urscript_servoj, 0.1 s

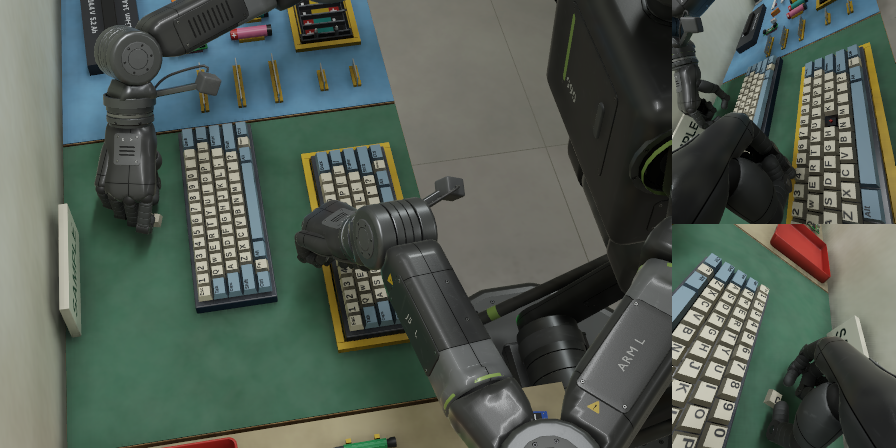R joints 80 20 -75 49 104 -66 -56, 623 -86 18, 0 0 -100, 22 98 0, 8, tips 17 30 106, 18 64 108, 7 43 74, -10 40 66, -22 39 59. L joints 84 47 -88 125 68 -55 23, 385 58 54, 0 0 -100, -50 87 0, 0, tips 21 -44 80, 17 -47 124, 6 -44 74, -10 -40 66, -23 -39 60. Torso joints 266. Base. Camera 499 738 1115, -9 -57 -82, -99 17 -1
servoj([1.3972, 0.3420, -1.3149, 0.8511, 1.8151, -1.1536, -0.9830]) # right
rq_move(233) # right
set_thumb([0.017, 0.030, 0.106]) # right
set_index([0.018, 0.064, 0.108]) # right
set_middle([0.007, 0.043, 0.074]) # right
set_ring([-0.010, 0.040, 0.066]) # right
set_little([-0.022, 0.039, 0.059]) # right
servoj([1.4637, 0.8183, -1.5334, 2.1869, 1.1934, -0.9548, 0.3932]) # left
rq_move(255) # left
set_thumb([0.021, -0.044, 0.080]) # left
set_index([0.017, -0.047, 0.124]) # left
set_middle([0.006, -0.044, 0.074]) # left
set_ring([-0.010, -0.040, 0.066]) # left
set_little([-0.023, -0.039, 0.060]) # left
set_torso([0.266])
set_base([0.000, 0.000, 0.0000])

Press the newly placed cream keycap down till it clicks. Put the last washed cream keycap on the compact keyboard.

servoj([1.3737, 0.3324, -1.3107, 0.8323, 1.8085, -1.1386, -1.0050]) # right
rq_move(231) # right
servoj([1.4338, 0.8187, -1.5456, 2.1812, 1.1555, -0.9370, 0.3938]) # left
set_thumb([0.021, -0.044, 0.081]) # left
set_ring([-0.009, -0.040, 0.066]) # left
set_little([-0.022, -0.039, 0.060]) # left
